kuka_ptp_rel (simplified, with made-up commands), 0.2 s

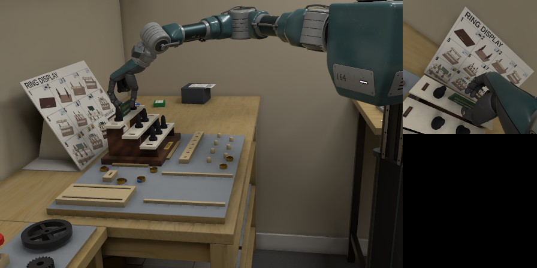R joints 101 83 -105 97 -122 64 -120, 535 -497 172, 2 -2 -100, 81 -59 3, 29, tips 15 25 124, 24 69 125, 6 69 125, -10 40 65, -21 39 59. Torso joints 740. Base. Camera 782 802 478, -34 -89 -30, -93 37 -4

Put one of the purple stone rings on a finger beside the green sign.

PTP_REL {A1 1.65, A2 0.12, A3 1.94, A4 0.11, A5 1.48, A6 2.98, A7 -2.04}
GRIP(29.1)
SET_ring({ring_x 0.0, ring_y -0.1, ring_z 1.0})
